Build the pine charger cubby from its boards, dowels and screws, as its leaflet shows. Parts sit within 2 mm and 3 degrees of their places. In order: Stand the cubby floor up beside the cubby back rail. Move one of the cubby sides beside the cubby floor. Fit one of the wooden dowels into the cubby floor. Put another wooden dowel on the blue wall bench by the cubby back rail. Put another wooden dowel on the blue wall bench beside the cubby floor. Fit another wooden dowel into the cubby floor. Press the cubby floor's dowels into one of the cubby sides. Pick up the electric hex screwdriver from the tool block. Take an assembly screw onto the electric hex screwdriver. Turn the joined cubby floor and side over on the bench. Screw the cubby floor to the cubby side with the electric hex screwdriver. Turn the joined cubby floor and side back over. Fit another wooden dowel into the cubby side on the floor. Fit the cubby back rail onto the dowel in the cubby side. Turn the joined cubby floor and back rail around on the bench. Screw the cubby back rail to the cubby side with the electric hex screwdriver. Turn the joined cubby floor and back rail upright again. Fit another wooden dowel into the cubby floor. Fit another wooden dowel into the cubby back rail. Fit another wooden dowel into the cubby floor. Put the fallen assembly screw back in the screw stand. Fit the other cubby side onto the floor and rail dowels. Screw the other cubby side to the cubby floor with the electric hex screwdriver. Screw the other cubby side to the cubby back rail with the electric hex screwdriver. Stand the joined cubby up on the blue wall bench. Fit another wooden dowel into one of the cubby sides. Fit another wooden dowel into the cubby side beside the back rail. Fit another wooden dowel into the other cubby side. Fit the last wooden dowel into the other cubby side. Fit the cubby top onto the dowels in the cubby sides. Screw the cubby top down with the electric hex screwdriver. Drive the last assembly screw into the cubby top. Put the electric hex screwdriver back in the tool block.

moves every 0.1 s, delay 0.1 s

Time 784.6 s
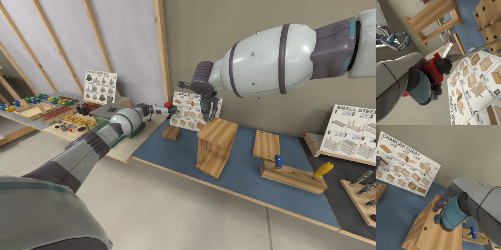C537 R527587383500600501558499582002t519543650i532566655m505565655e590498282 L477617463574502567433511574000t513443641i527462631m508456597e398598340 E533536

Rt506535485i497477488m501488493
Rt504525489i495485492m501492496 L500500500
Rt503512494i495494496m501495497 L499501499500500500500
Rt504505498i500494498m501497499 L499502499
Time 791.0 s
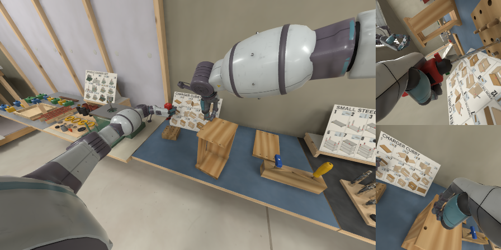C537 R527587383500600501558499582000t518553647i533561654m504563654e590498283 L477619463574503567433511574000t513443641i527462631m508456597e398598340 E533536

Rt501506499i499494498m500497499 L500500500
Rt504524491i497482491m501491495 L500498500
Rt506535485i497476487m502488493 L500496499
Rt505527488i497484491 L500492499
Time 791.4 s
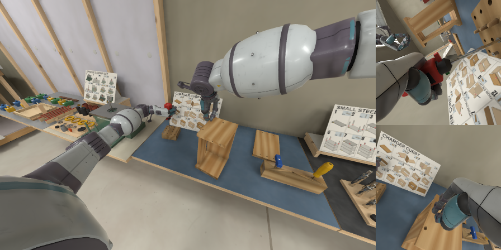C537 R527587383500600501558499582000t519551648i533559653m505562654e590498282 L477619462574503567433512574000t513443641i527462631m508456597e398598340 E533536

Rt504516493i498491495m501494497 L500488500
Rt505508496i504492496m501496498 L499485500
Rt504501499i505496499m501498499 L500483500
Rt501493502i499505503m500500501 L500481500
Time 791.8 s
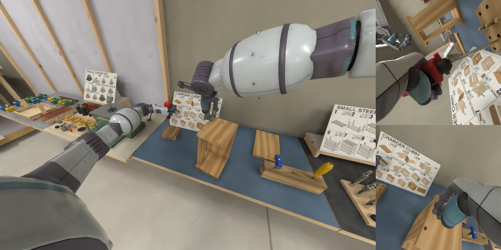C537 R527587383500600501558499582000t518557647i534556651m504563654e590498282 L477615462574502567434512574000t513443641i527462631m508456597e397598339 E533536

Rt500487503i499509504m500503501 L500480500
Rt500488503m500503501 L500480499
Rt500491503m500502501 L499482499
Rt501507499i499494498m500497499 L499484499
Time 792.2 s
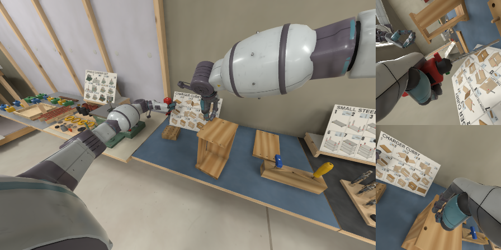C537 R527587383500600501558499582000t519546649i533564655m505565655e590498282 L477608462574502567433512574000t513443641i527462631m508456597e394595339 E533536

Rt504524492i498483492m501491495 L500487500
Rt506535485i497476488m502487493
Rt505526488i496484491m502491495 L500497500
Rt504515493i497492495m501494497
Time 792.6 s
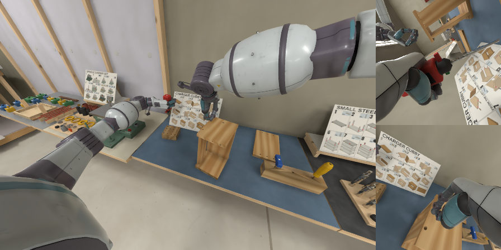C537 R527587383500600501558499582000t519556647i534556652m505561653e590498282 L477602462574501567434512574000t513443641i527462631m508456597e393593340 E533536

Rt505508497i503493497m501496498
Rt504501499i504497499m500497499 L496501499
Rt501493502i499505503m500500501 L486504499
Rt500486504i499509504m500502502 L477507500
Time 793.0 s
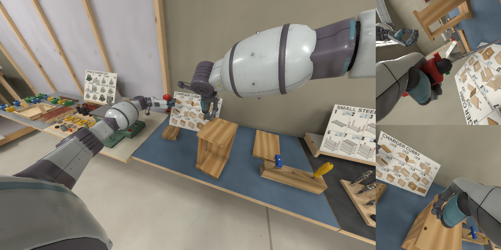C537 R527587383500600501558499582000t519557647i534556652m504563654e590498282 L476602462574501567434512574000t513443641i527462631m508456597e392593339 E533536

Rm500503501 L472508500
Rt500489503 L472508500
Rt501507498i499494498m501497498 L473508500
Rt504524491i498483492m501491495 L474509500
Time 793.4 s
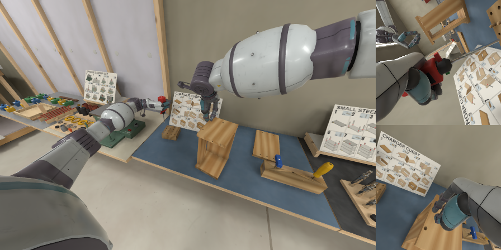C537 R527587383500600501558499582000t518544650i533565655m504565655e590498282 L466606462574501567434512574000t513443641i527462631m508456597e390593338 E533536

Rt506535484i497476487m502487493 L473509500
Rt505526488i497483491m501491495 L477507499
Rt504515493i497492495m501494497 L487503499
Rt505508497i503493497m501496498
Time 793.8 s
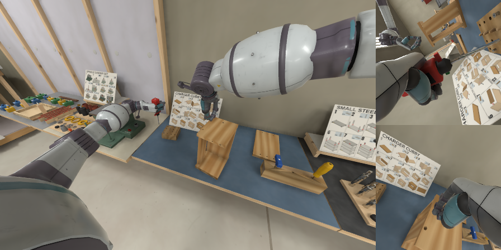C537 R527587383500600501558499582000t516557646i528557652m504562653e590498282 L455609462575501567434512574000t513443641i527462631m508456597e389592338 E533536

Rt505501499i505498499m502498499
Rt501493502i499505503m501500501 L501499500
Rt500486504i499509505m500503502 L506500500
Rt500487504i500508504 L519502501
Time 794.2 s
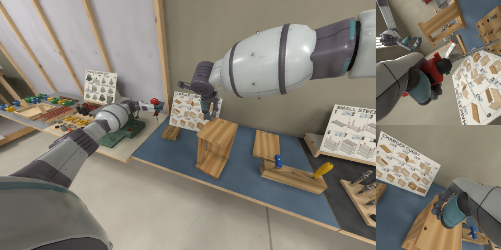C537 R527587383500600501558499582000t518556646i533557652m504563654e590498282 L454610462574501567434512574000t513443641i527462631m508456597e388592338 E533536

Rm500502501 L532504501
Rt501507498i499494497m501497498 L538505501
Rt504524491i498483492m501491495 L537505501
Rt506534485i497477488m502488493 L533507501
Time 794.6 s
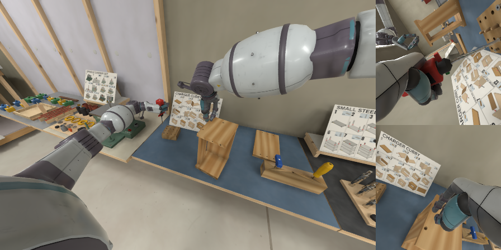C537 R527587383500600501558499582000t518545650i533563655m504565655e590498282 L465611463575501567434512574000t513443641i527462631m508456597e392594339 E533536

Rt505526488i497484491 L526509500
Rt503514494i497492496m501494497 L517511500
Rt505507497i503493497m501496498 L510511500
Rt505501499i505497499m501497499
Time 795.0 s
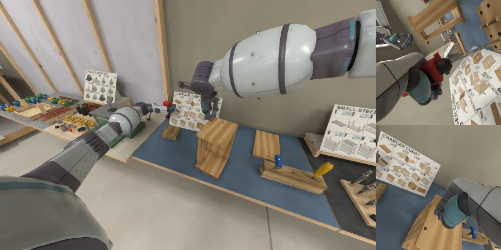C537 R527587383500600501558499582000t515557646i527558652m504563653e589498282 L476615463574501567434512574000t513443641i527462631m508456597e397598340 E533536

Rt501493502i500504502m501500501
Rt500486504i500509504m500503502 L499499499499500501500
Rt500486504
Rt500489503
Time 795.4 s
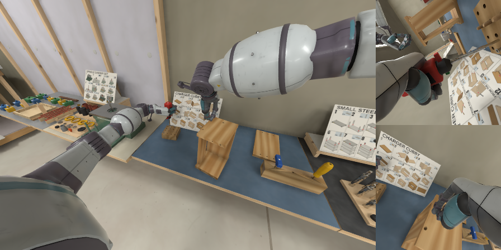C537 R527587383500600501558499582000t518554647i533560654m504563654e590498282 L477617463574502567434512574000t513443641i527462631m508456597e398598340 E533536

Rt501507498i499494497m501497498
Rt504525491i498483492m501491495 L500500500499500500500
Rt506535485i497477488m502487493 L499501499
Rt505526488i497485492m501491495 L498503498
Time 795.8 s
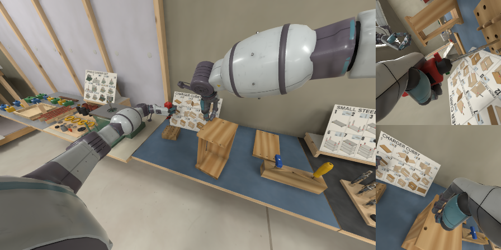C537 R527587383500600501558499582000t519551648i534558653m505562653e590498282 L477617463574502567434512574000t513443641i527462631m508456597e398598340 E533536

Rt503514494i497492496m502494497 L498503499500500500500
Rt505507497i503493497m502496498
Rt505501499i505498499m502498499 L501501500
Rt501493502i500505503m500500501 L501502500
